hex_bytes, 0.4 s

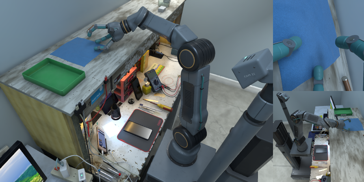R -180 437 806, -89 45 -6, -29 -45 85, 59, tips 0 -37 147, 33 19 147, -33 19 147. Camera 1689, 3 68 73, 100 -4 0

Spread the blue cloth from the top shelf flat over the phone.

79278171B74F79A86A947800800800800800800800800800
